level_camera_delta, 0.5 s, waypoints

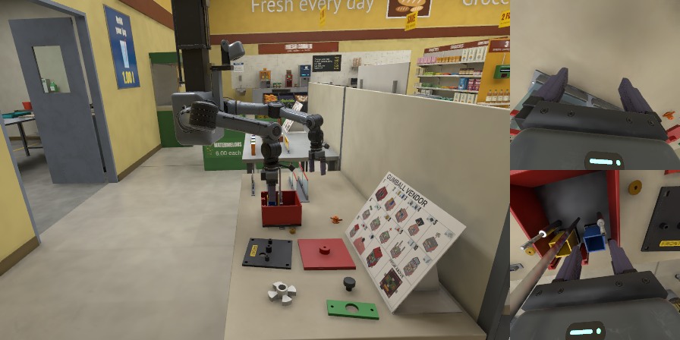R 58 503 1145, 0 100 0, 1 0 -100, 52. L 345 540 1559, 7 99 -10, 42 -12 -90, 94. Base. Camera 631, -1 32 95, 100 3 0

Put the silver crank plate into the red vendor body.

R500500500500500500500 L491510560511511507500 B500500500
